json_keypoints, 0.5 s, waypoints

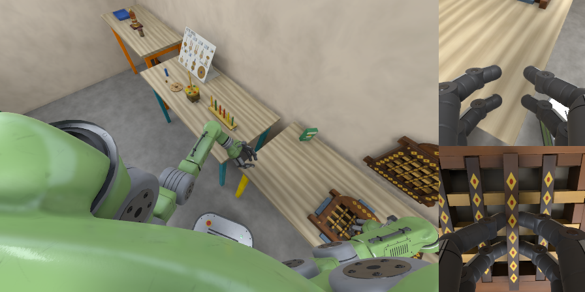R 317 -544 40, 4 -5 -100, -50 -86 2, 6, tips 18 -10 146, 18 12 146, -18 12 146, -18 -10 146. L 450 -13 105, -7 -82 -57, -100 9 0, 23, tips 18 20 147, 18 -19 146, -18 -19 146, -18 19 147. Base. Camera 94 22 836, 46 17 -87, 35 -94 0
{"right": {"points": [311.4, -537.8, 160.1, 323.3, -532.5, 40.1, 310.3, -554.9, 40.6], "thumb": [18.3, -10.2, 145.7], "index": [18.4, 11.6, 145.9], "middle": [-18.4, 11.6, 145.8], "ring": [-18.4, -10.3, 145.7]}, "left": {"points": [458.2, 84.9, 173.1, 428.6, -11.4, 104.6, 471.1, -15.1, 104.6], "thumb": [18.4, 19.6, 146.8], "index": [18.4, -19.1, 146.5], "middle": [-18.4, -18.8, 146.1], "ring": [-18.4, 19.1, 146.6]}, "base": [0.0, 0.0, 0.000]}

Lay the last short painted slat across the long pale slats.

{"right": {"points": [313.3, -538.4, 155.7, 322.4, -534.9, 35.7, 312.4, -552.2, 36.1], "thumb": [18.3, 16.7, 129.7], "index": [18.4, -30.0, 116.4], "middle": [-18.4, -28.7, 117.6], "ring": [-18.4, 29.4, 118.1]}, "left": {"points": [458.1, 84.6, 173.2, 428.5, -11.7, 104.6, 470.9, -15.3, 104.6], "thumb": [18.4, 18.8, 146.8], "index": [18.4, -18.4, 146.4], "middle": [-18.4, -18.3, 146.1], "ring": [-18.4, 19.2, 146.5]}}
